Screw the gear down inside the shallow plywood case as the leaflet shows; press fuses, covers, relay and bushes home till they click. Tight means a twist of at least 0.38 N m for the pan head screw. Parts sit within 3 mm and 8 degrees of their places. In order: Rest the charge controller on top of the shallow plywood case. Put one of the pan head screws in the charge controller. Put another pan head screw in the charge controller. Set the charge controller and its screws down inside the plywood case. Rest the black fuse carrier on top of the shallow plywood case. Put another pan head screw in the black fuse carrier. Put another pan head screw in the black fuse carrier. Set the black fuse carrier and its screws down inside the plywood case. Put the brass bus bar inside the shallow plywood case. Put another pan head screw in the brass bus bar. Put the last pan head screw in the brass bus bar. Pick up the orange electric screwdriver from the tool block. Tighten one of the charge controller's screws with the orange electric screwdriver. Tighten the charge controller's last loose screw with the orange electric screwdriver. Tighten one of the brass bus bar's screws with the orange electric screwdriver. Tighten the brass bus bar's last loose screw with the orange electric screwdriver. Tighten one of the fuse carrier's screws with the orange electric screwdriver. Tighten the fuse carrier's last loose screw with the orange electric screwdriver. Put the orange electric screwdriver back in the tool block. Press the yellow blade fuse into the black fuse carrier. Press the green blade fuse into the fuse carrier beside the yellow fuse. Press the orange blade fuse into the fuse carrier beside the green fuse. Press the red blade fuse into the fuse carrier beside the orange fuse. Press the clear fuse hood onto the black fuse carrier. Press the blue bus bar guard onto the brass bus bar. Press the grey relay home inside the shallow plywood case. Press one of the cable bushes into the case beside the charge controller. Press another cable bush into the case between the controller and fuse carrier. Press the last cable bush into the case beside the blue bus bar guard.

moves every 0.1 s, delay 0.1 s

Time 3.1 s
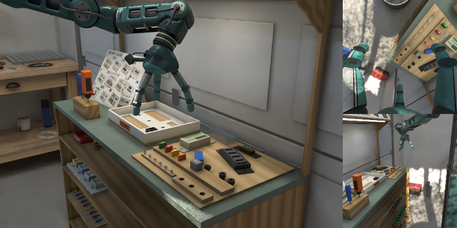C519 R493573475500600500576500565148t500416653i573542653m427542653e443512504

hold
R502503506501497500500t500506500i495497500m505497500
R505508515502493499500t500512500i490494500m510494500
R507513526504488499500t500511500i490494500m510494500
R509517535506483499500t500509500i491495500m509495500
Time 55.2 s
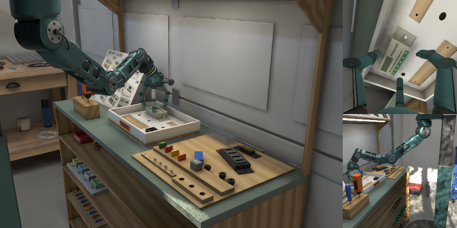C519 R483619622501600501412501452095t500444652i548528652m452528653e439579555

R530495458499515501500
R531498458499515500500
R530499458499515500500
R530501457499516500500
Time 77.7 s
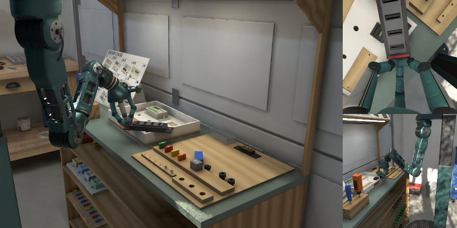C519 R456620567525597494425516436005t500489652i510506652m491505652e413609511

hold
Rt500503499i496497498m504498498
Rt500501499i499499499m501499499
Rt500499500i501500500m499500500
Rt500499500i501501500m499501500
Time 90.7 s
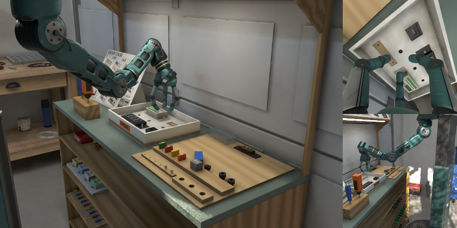C519 R498611585495600499417496555048t500468653i528516653m472516652e452577544

B500500425
B500500422
B500500419
B500500417
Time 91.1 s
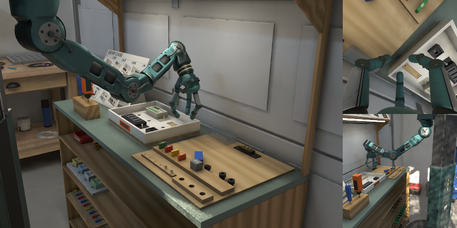C519 R519611558495600500432496573048t500468653i528516653m472516652e465577528

B500500416
B500500415
B500500415
B500500414
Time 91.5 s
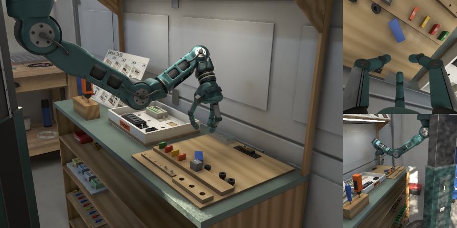C519 R533611524495600502452496588048t500468653i528516653m472516652e474577508

B500500415
B500500417
B500500418
B500500421
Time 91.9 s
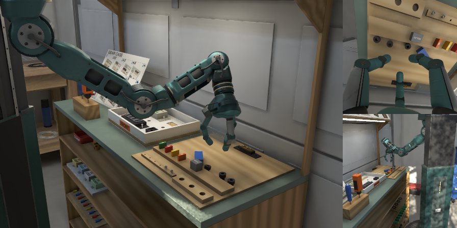C519 R539611487496600503476496597048t500468653i528516653m472516652e477577487

B500500424
B500500428
B500500431
B500500436
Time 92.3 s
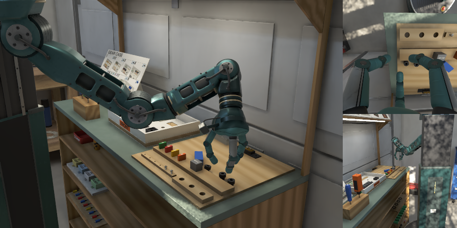C519 R536611454496600504498496600048t500468653i528516653m472516652e476577468

B500500441
R500499501 B500500446
B500500452
B500500457
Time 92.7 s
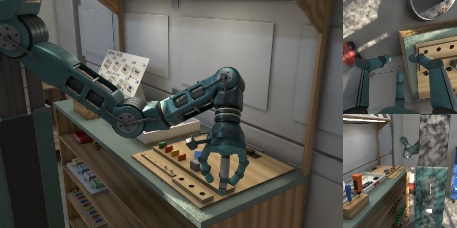C519 R529611430497600504515496599048t500468653i528516653m472516652e473577455

B500500464
B500500470
R500500501 B500500476
B500500483
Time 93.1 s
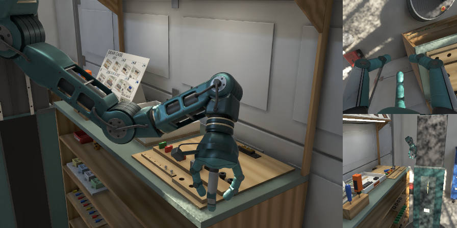C519 R523611416498600505526496597048t500468653i528516653m472516652e469577447

R501500501 B500500490
R501500501 B501500496
B507500499
B518500500
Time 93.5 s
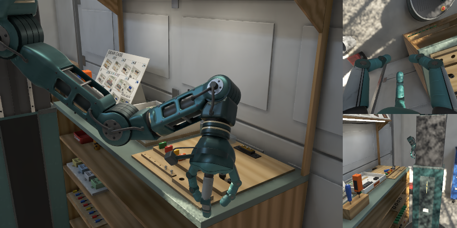C519 R521611413498600504528496596048t500468653i528516653m472516652e470576445

B530500501
B541500500
B550500500
B558500500
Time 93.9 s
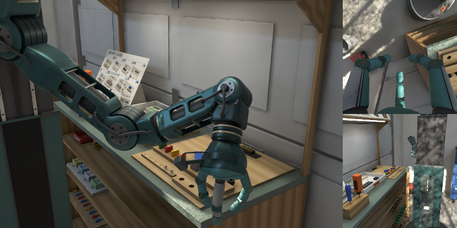C519 R529610401498600504528497596048t500468653i528516653m472516652e479577431

B563500500
B564500499
B564500499
B563500499
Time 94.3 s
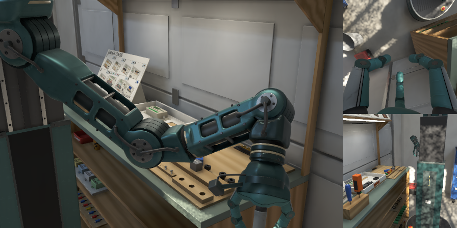C519 R544611378498600505528496596048t500468653i528516653m472516652e494576408

B558500499
B551500499
B542500500
B532500500
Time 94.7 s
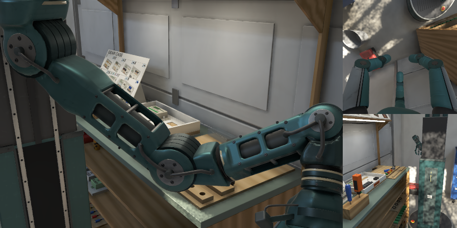C519 R558611357497600505529496596048t500468653i528516653m472516652e506576389

B520500500
hold
B501500505
B499500513
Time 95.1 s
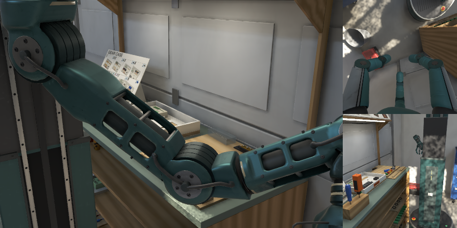C519 R562611351497600505529496596048t500468653i528516653m472516652e509576385

B500500523
R501501500 B500500531
B500500540
R501500501500499501500 B500500548
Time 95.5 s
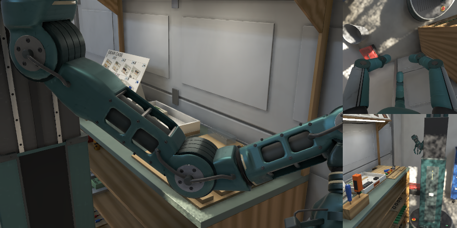C519 R566611362497600504521496598048t500467653i528516653m472516652e512576392

B500500555
B500500561
B500500567
B500500572
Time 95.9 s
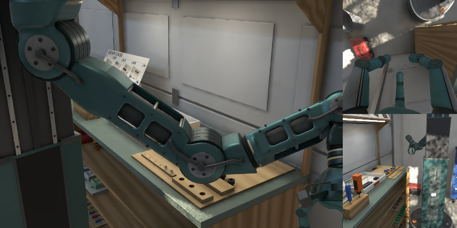C519 R575611386496600504504496600048t500468653i528516653m472516652e517576407

B500500576
R500500501 B500500580
B500500581
B500500582
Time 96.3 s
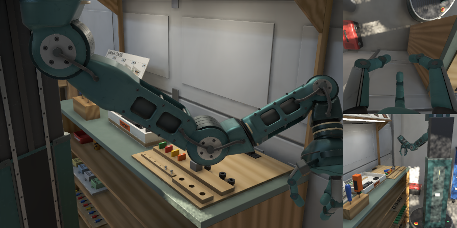C519 R580611420495600503480496598048t500468653i528516653m472516652e518576428

B500500582
B500500582
B500500579
B500500576
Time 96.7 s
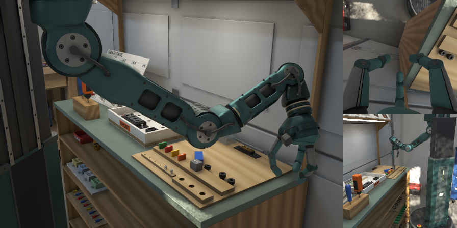C519 R576611456495600501457497590048t500468653i528516653m472516652e514576448

B500500572
B500500566
R500500499 B500500561
B500500554
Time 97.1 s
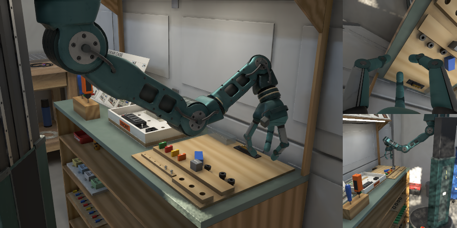C519 R566611485494600500439497579048t500468653i528516653m472516652e508576464

R500500499 B500500546
B500500538
B500500530
R501500499 B500500522
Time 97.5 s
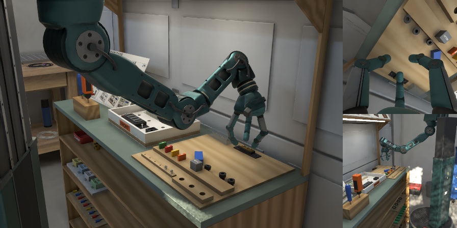C519 R556611502495600499429497570048t500468653i528516653m472516652e502576473

B500500512
R501500498
hold
hold
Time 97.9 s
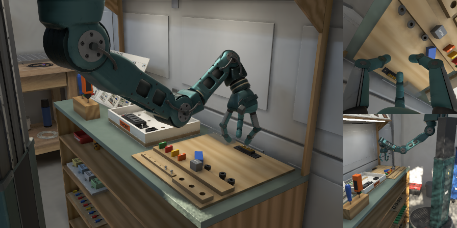C519 R554611505495600499427497568048t500467653i528516653m472516652e501576474

hold
hold
R502503505500493500500
R504505510500486499500
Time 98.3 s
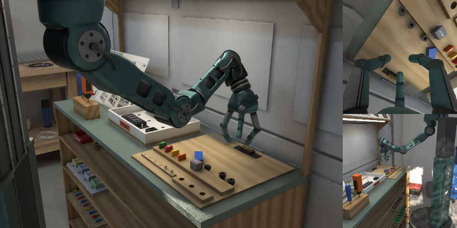C519 R554611505495600499426496567048t500467653i528516653m472516652e501576474

R506508515500479499500
R507510519501474499500
R508512522501471499500
R509512523501469498500
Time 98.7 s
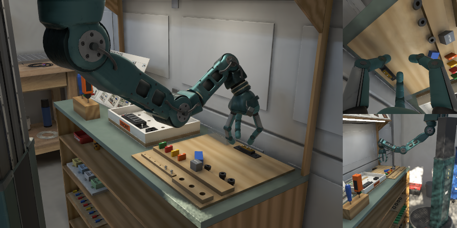C519 R557615512496600498408497539048t500467653i528516653m472516652e500576475

R510512524501468498500
R510513523502467499500
R510512523502467499500
R510512523502469499500
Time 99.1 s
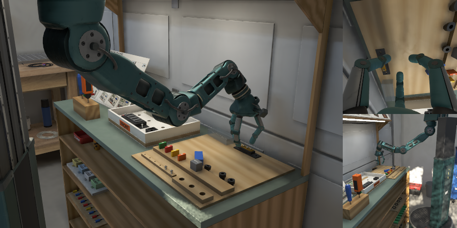C519 R561620522498600497400498492048t500467653i528516653m472516652e500575476

R509511521502471499500
R508510518502474499500
R506507515502480499500
R505505510502486500500
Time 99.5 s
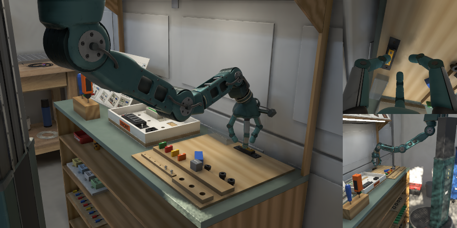C519 R565625531500600498412499453048t500467653i528516653m472516652e503571477

R503503505502492500500
hold
R500500500
hold
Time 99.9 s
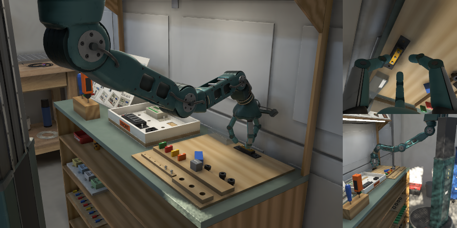C519 R566626533500600500417500444048t500467653i528516653m472516652e504570477

R500501500
R501509500
R502517501499500500500t500504500i497498500m502499500
R501518501t500509500i493496500m507496500
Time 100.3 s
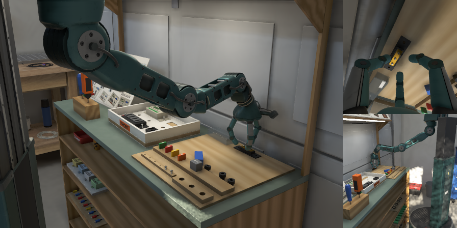C519 R566630533500600500417500445047t500468653i528516653m472516652e505569477

R500514501t500513500i489494500m510494500
R500508500t500506500i491495500m510494500
Rt500503498i496498498m503498498
R500502499t500506496i493496495m506497496
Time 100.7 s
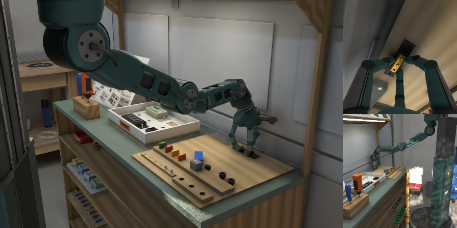C519 R566633533500600500417500445029t500476653i519511653m481511653e505568478

Rt500508496i493496496m505497496
Rt500511496i492495497m507495497
Rt500511496i492495497m507495497
Rt500512496i492494497m508494497
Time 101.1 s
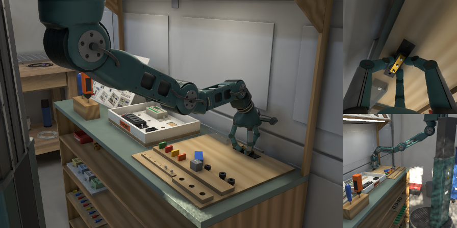C519 R566634533500600500417500445025t500477652i517510651m483510650e505568477

Rt500513495i492494496m508494497
Rt500512495i493494496m507495497
Ri494494496m506495497
Rt500513495i494494497m505494497
R500497500i494494497m505494497e500497500
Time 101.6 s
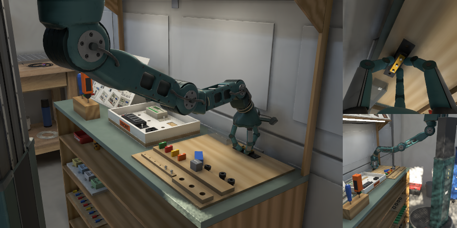C519 R566633533500600500417500445024t500477652i516509651m484509651e505568477

R500492500i495494497m505494497e500491500
R500485500i495493497m505493497e500485500
R500479500i495493497m505493497e500481500
R500474500i495493497m504493497e499481500
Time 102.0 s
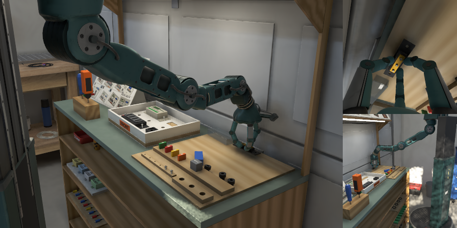C519 R566628533500600499417500445024t500476653i516509651m484509651e505563477

R500474500i496492497m504493497e499482499
R499479500i496492497m504493497e500481500
R500480500i496492497m503492497e500480500
R500480500i496492497m503492497e500480500
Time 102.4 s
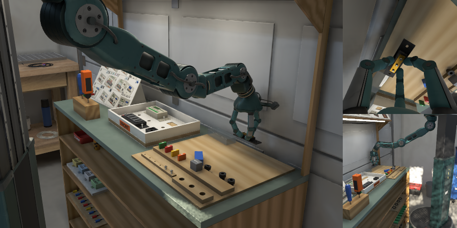C519 R566618533500600499417500445024t500476653i516509651m484509650e505555477

R500480500i497492497m503492497e500480500
R500481500i497492497m503492497e500480500
R500481500i497492497m502492497e500480500
R500480500i497492497m502492497e500480500
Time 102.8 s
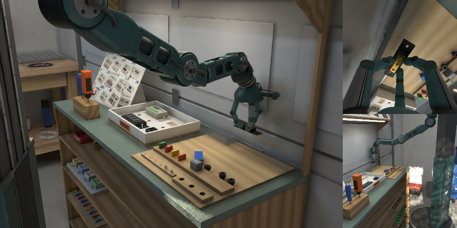C519 R566609533500600500417500445024t500476653i516509651m484509650e505546477

R500480500i498492498m502492498e500481500
R500482500t500514494i498491497m502492498e500482500
R500482499i498491497m501492498e500482500
R500481499i498491497m502492498e500481499
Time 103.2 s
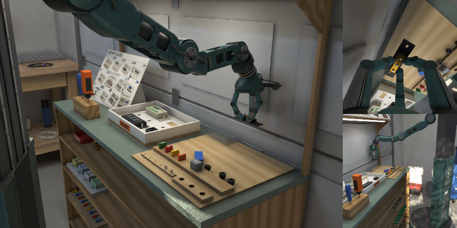C519 R566601533500600499417500445024t500477652i516509651m484509650e505538477

R500480500i498491498m502492498e500480500
R500481500i498491498m502492498e500480500
R500482500i498491498m502491498e500480500
R500487500i498491497m502492498e500479500
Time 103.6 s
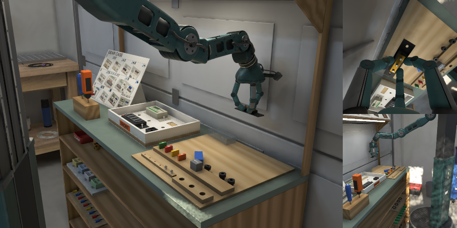C519 R566593533500600500417500445024t500477652i516509651m484509650e505529477

R500493500i498491497m502492498e500487500
Ri498491497m502492497e500496500
Ri498491498m502491498
Ri498491498m502492498
